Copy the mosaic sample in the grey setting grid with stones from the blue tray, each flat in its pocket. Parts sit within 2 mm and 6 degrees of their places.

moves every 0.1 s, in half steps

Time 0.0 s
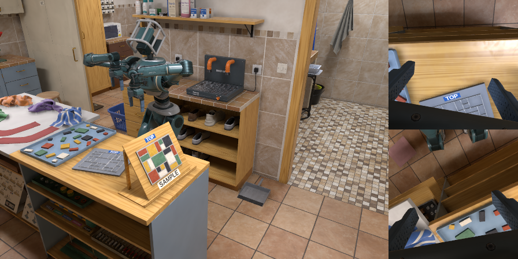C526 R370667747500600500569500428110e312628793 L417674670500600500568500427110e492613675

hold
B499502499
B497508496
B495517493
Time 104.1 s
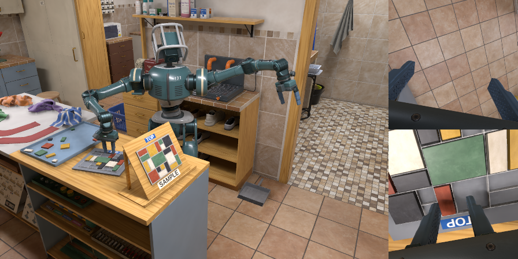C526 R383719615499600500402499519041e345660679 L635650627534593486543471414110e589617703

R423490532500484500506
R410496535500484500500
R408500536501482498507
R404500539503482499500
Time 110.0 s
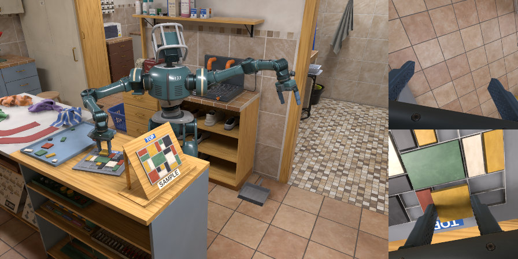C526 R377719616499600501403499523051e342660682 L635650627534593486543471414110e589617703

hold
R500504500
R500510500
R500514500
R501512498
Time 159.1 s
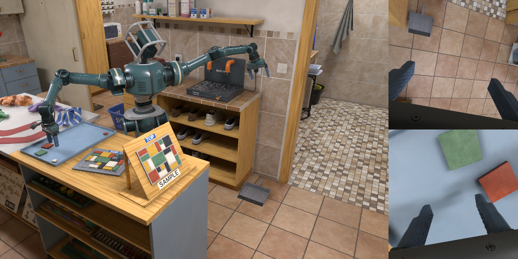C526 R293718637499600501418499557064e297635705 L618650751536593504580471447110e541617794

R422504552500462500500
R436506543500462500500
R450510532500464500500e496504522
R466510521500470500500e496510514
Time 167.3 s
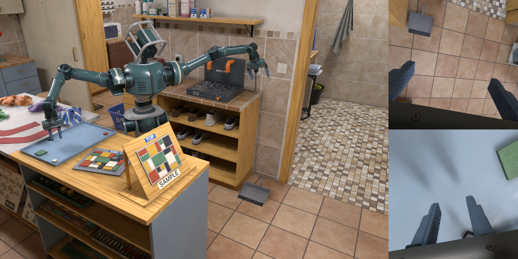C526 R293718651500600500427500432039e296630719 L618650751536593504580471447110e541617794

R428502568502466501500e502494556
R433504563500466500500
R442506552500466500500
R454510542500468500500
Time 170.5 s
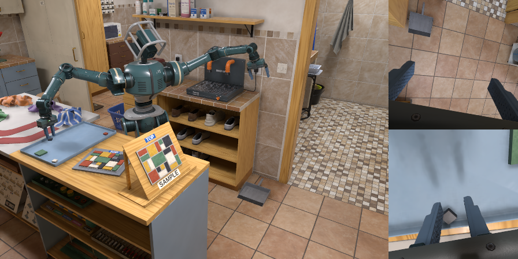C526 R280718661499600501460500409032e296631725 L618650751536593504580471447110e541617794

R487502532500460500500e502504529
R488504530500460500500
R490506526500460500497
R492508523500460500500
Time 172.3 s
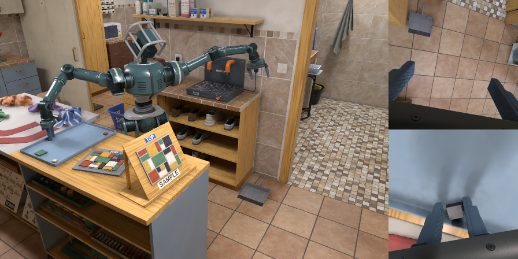C526 R277725668499600501507501400029e296633731 L618650751536593504580471447110e541617794

R500506500
hold
hold
R500500500500500500489
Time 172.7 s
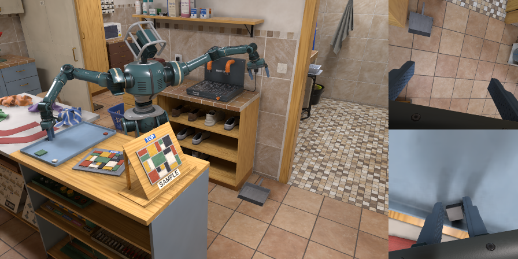C526 R277726668499600501508501400028e296634731 L618650751536593504580471447110e541617794

hold
hold
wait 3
R500494500
R501484498e501500507
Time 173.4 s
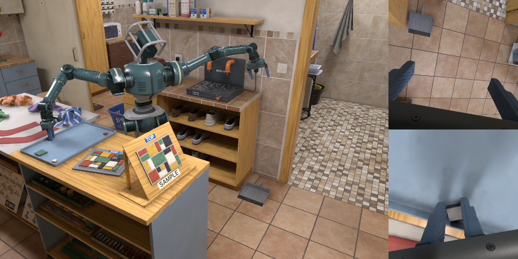C526 R277725668499600501508501400023e296633731 L618650751536593504580471447110e541617794

R507472494e501498507
R518466486500502500500
R533466472500510500500
R548470459500522500500
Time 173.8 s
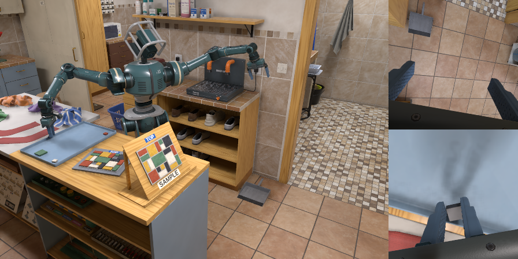C526 R280719665499600500505501400023e296632731 L618650751536593504580471447110e541617794

R561480447500532500500
R567490443501536498500
R568498441501538498500e496508452
R570500440500540500500e497514445
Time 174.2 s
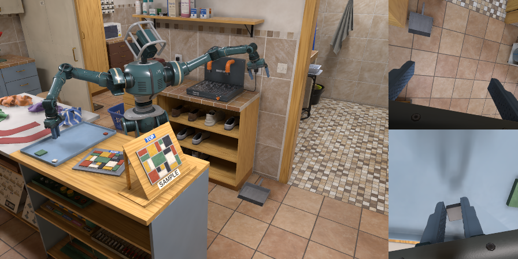C526 R294716654500600501480501402023e296631722 L618650751536593504580471447110e541617794

R570500440500540500500e499514446
R568500439500538500500
R571500438500540500500
R570500440500540500500
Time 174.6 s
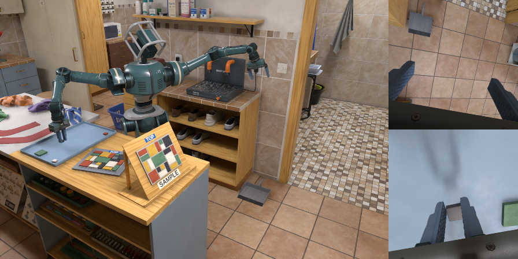C526 R308716641499600501453501412023e296634709 L618650751536593504580471447110e541617794

R568498439498540499500
R568498439498540499500
R568500439500540500500
R568500439500540500500
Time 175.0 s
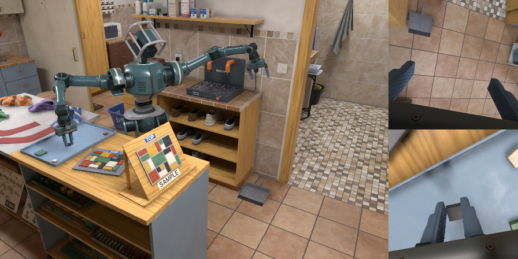C526 R322716628499600501430500428023e299639696 L618650751536593504580471447110e541617794

R571500438500540500500
R568500439500540500500
R570500440500540500500
R568500439499538502500
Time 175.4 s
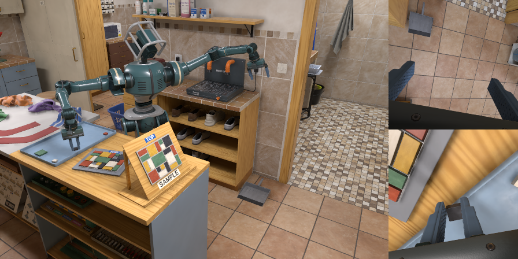C526 R337716616500600501412500452023e305648682 L618650751536593504580471447110e541617794

R568500439497538501500
R571500438498540499500
R570500440500540500500e556524438
R568500441500538500500e563520437
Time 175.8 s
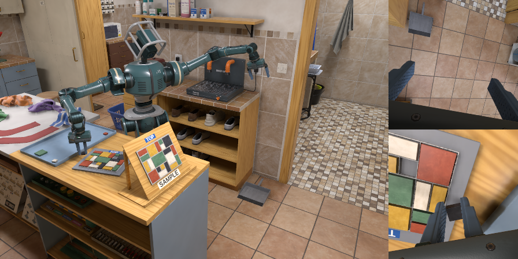C526 R352716603499600501402500478023e316655668 L618650751536593504580471447110e541617794

R562502443499540502500
R556508451500540500500
R546510458498540499500
R534510470498536499500
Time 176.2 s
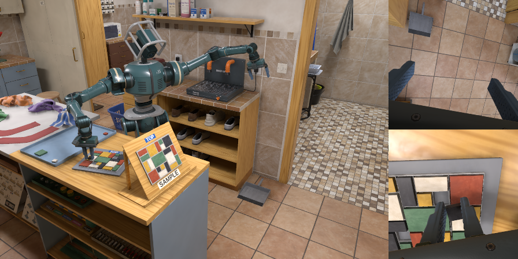C526 R363718593499600501400499507023e328659658 L618650751536593504580471447110e541617794

R522508482499530502500
R511504490499520502500
R504502495500510500500
hold
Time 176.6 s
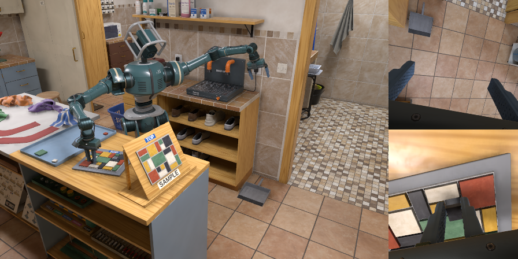C526 R367719590499600500403499523023e332660656 L618650751536593504580471447110e541617794

hold
R500510500
R500518500
R500518500
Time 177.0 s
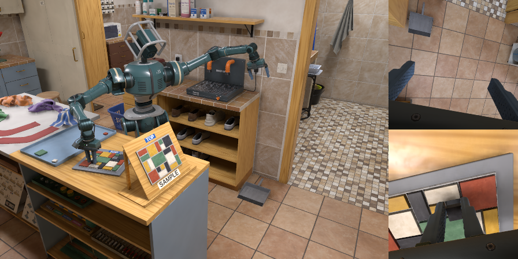C526 R367720590499600501403499522023e332661656 L618650751536593504580471447110e541617794

R501514498
R500510500
R500508500500500500510
R500504500500500500508
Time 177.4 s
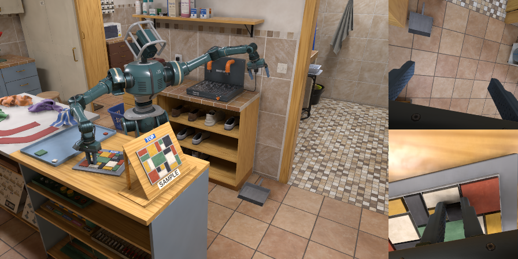C526 R367723590499600500403499522023e333661656 L618650751536593504580471447110e541617794

hold
hold
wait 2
R495490502
R487482505
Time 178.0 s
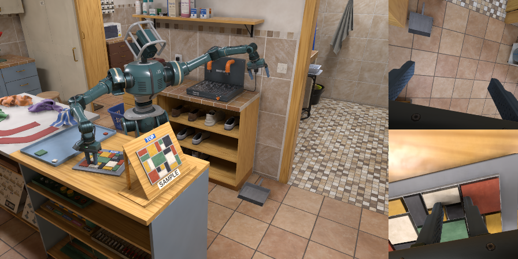C526 R367722590499600501403499522031e332661656 L618650751536593504580471447110e541617794

R468478507
R448480511500500500503
R426484516500498500500
R411492520500498500504
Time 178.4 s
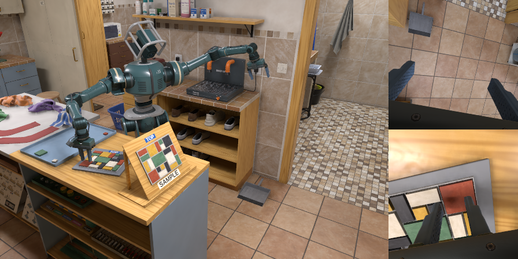C526 R356718592499600500402499522034e326659660 L618650751536593504580471447110e541617794

R400496524500498500500
R393498525500498500500
R391500526500496500500
R391502524
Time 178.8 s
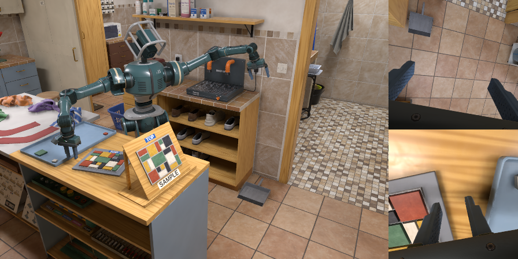C526 R335718597499600500402499520035e315655669 L618650751536593504580471447110e541617794

R396502524500498500500
R403504523500498500503
R420506520
R436510514500498500500
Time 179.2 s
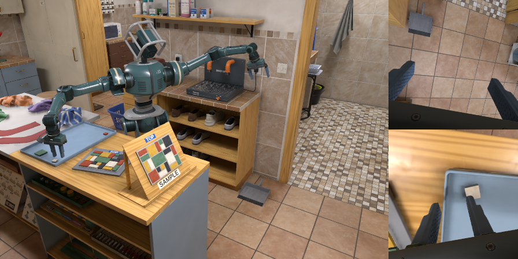C526 R315719602499600500402499518038e309652676 L618650751536593504580471447110e541617794

R458510509
R473508505502498501500
R488504503
hold
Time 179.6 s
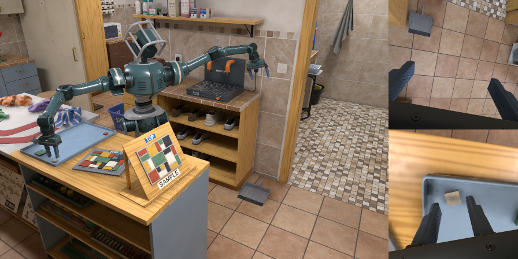C526 R309720603499600501401499517038e309651676 L618650751536593504580471447110e541617794

hold
hold
R503512499
R503524499
R503528499
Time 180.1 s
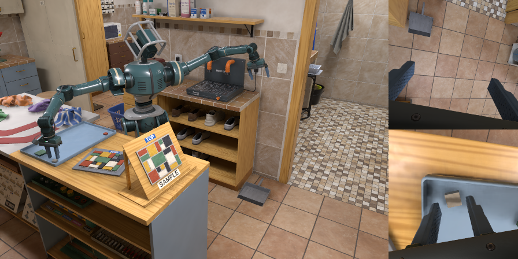C526 R309723603499600501401499517038e309652676 L618650751536593504580471447110e541617794

R500520500
R500512500
R500506500
R500504500
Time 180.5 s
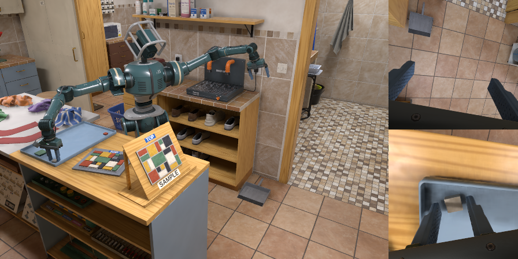C526 R309726603499600501401499517038e309653676 L618650751536593504580471447110e541617794

hold
hold
R500500500498500499480
hold
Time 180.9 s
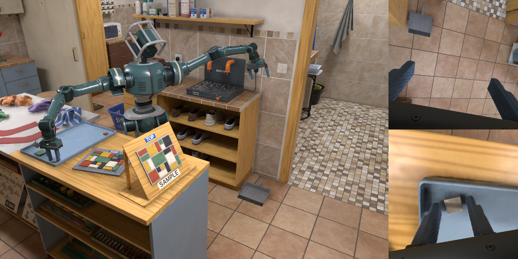C526 R309726603499600501401499517038e309653676 L618650751536593504580471447110e541617794

hold
hold
hold
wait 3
R500492500
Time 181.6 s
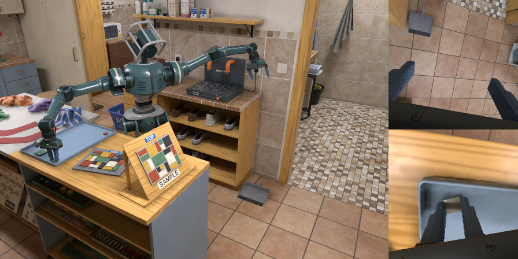C526 R309726603499600501401499517023e309653676 L618650751536593504580471447110e541617794

R503482499
R513468500
R528462502
R553462505
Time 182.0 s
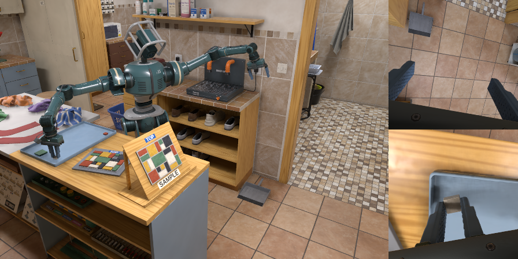C526 R312720603499600500401499517023e308651677 L618650751536593504580471447110e541617794

R577470505502502501500
R595482505
R606494506
R607500508500502500500
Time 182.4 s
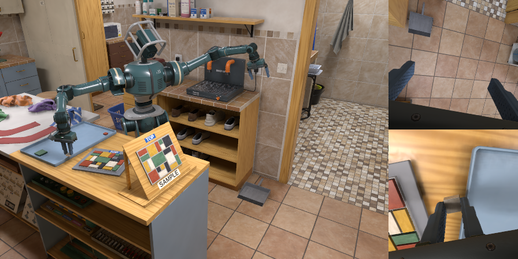C526 R333716604499600501402498518023e309652675 L618650751536593504580471447110e541617794

R609500507
R609500507
R608500507501502498500e529512467
R606500506
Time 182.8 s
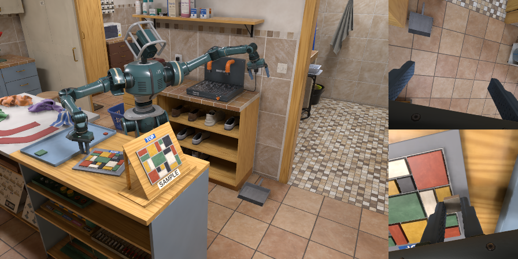C526 R355716606499600500402499520023e314655670 L618650751536593504580471447110e541617794

R606498506500502500500
R607500508
R608502507500502500500
R601504506
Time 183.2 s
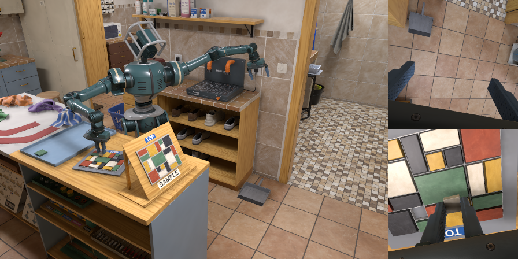C526 R375716607498600500402498521023e324659661 L618650751536593504580471447110e541617794

R590506505501502498500
R569510504
R552512502500502500500
R532512502
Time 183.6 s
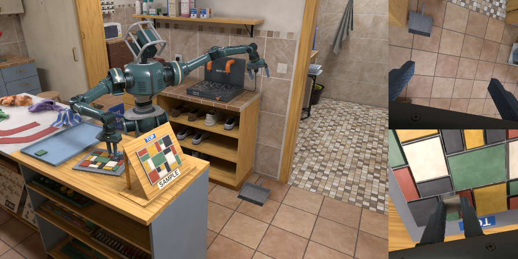C526 R391718608499600500403498522023e333662655 L618650751536593504580471447110e541617794

R519508502
hold
hold
hold
R500508500
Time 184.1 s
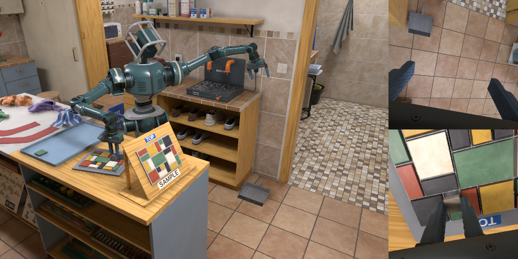C526 R393719608499600500403499522023e335663655 L618650751536593504580471447110e541617794

R500514500
R500516500500502500500
R500512500
R500510500
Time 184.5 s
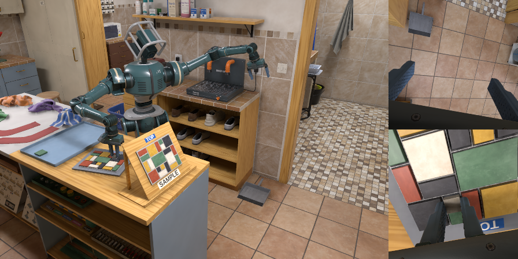C526 R393722608499600500403499523023e335663655 L618650751536593504580471447110e541617794

R500508500500500500510
R500504500500500500508
hold
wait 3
R500490500
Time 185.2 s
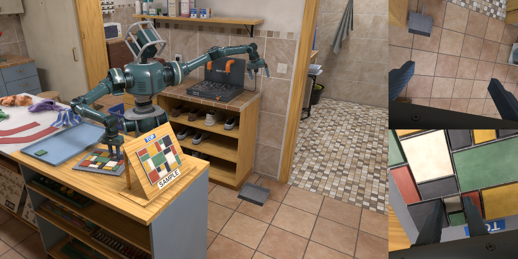C526 R393723608499600500403499523031e335664655 L618650751536593504580471447110e541617794

R499476497
R496460494
R491446487500500500540
R483434474500500500540
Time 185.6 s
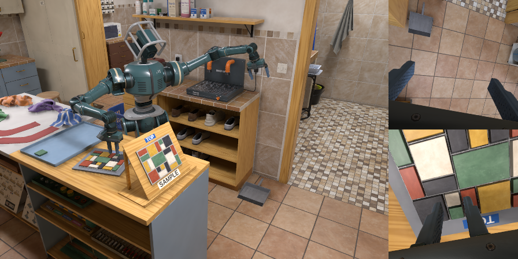C526 R392715607499600500403499523031e335661655 L618650751536593504580471447110e541617794

R476426462500498500540
R468422450500498500540
R463426443500500500540
R460434439500500500540
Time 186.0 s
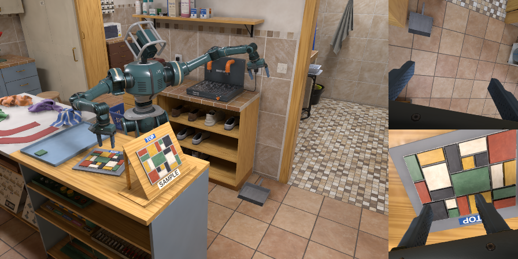C526 R386700597499600500403499523067e337656652 L618650751536593504580471447110e541617794

R460442439500500500540
R466454446497500501534
R472466456
R481478469
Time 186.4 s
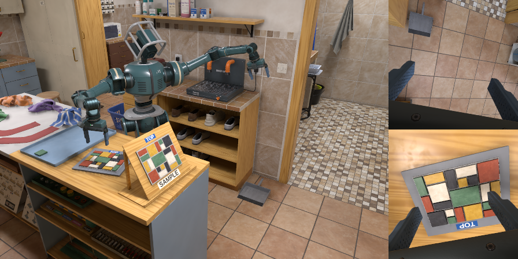C526 R379690586499600500403499523103e343651650 L618650751536593504580471447110e541617794

R487486481
R494494490500500500500
hold
R500500500
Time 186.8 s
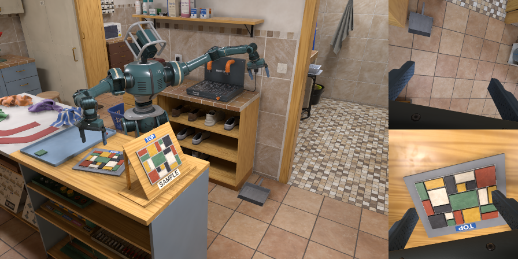C526 R377688583499600500403499523110e345650649 L618650751536593504580471447110e541617794

hold
hold
hold
hold
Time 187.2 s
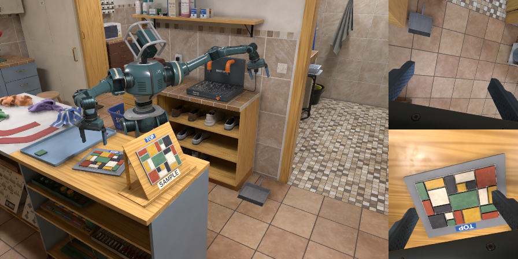C526 R377688583499600500403499523110e344650649 L618650751536593504580471447110e541617794

hold
hold
hold
hold
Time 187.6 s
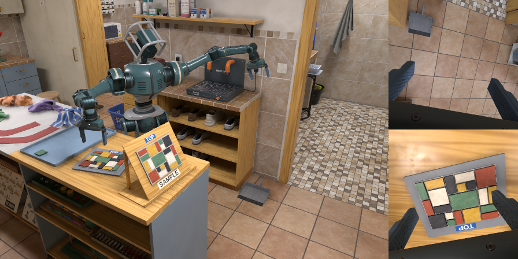C526 R377688583499600500403499523110e344650649 L618650751536593504580471447110e541617794

done
